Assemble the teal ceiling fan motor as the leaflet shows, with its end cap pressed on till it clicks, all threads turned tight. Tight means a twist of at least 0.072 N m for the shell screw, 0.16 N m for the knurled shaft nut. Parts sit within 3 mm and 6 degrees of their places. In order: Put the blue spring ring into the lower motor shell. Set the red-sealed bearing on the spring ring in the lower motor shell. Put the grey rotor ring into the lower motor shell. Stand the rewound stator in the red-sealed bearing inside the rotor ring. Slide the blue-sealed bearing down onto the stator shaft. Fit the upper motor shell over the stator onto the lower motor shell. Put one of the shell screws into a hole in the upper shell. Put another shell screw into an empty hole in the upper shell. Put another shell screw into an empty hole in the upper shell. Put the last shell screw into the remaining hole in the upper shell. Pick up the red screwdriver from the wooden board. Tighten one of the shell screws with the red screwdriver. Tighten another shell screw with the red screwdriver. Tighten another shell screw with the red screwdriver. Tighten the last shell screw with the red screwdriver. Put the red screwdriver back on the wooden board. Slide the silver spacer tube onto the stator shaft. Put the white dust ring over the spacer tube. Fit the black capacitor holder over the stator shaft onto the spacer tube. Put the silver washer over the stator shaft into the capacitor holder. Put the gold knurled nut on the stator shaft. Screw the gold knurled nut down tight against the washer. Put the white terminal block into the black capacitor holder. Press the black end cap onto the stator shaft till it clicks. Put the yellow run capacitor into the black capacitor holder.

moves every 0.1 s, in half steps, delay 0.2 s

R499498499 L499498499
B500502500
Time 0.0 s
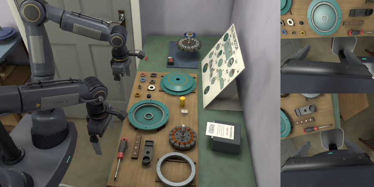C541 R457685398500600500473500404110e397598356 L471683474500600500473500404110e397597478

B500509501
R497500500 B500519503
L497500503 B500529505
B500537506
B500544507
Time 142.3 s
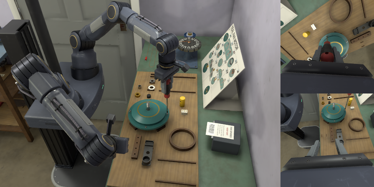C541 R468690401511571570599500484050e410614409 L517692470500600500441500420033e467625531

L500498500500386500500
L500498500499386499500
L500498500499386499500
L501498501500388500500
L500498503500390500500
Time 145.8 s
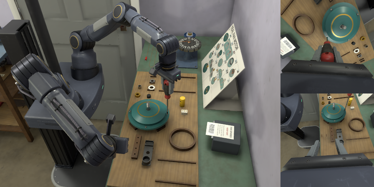C541 R468690401511571570599500484050e410615409 L518694471501600500445500583033e473630535

L499496501500560500500
L498488504500500500500
L497486506500442500500
L496490504500406500500
L496496504500390500500
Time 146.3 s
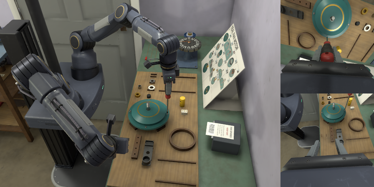C541 R468691401511571570599500484050e410615409 L519693470500600500492500600033e475632536

L496498504500388500500e496496496
L494498503500388500500
L496498501500388500500
L496498501500386500500
L496496501500386500500
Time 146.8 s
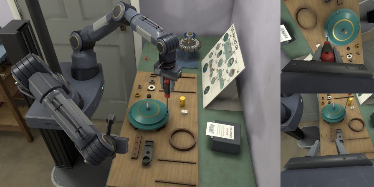C541 R468690401511571570599500484050e410614409 L518692471500600501412500548033e473629535

L496496501499388499500
L496498501499386499500
L494498500500388500500
L497500500500386500500
L497498500500386500500
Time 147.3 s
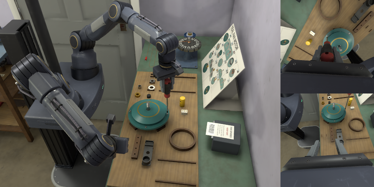C541 R468690401511571570599500484050e410614409 L517692470500600500413500451033e469626532

L497498500500386500500
L499498499500386500500
L499498499500384500500
L500498500499388499500
L501498501499388499500
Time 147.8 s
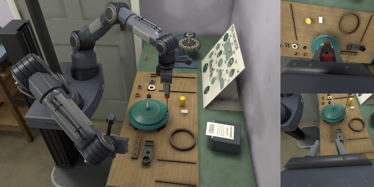C541 R468690401511571570599500484050e410614409 L517692470500600500498500400033e465625528

L501498501500386500500
L501498501500386500500
L500498503500388500500
L500500503499392499500
L500510503499418499500
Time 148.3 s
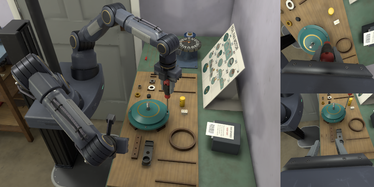C541 R468690401511571570599500484050e410614409 L518692469500600500584500446033e462624524

L500518503500444500500
L498514504500474500500
hold
hold
L499508501500500500500
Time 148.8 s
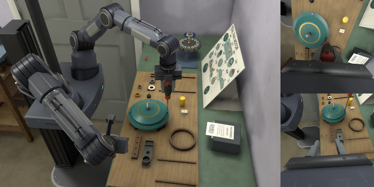C541 R468690401511571570599500484050e410614409 L518694469500600500600500498033e460624522

hold
hold
L497508503500550500500
L497508503500598500500
L497508503500620500500
